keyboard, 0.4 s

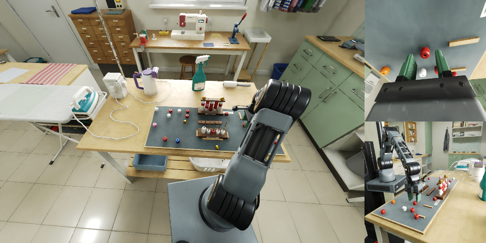R 394 617 499, 0 100 0, 7 0 100, 44. Base. Camera 672, 0 77 63, 100 0 0

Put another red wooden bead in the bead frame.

> d1 f5
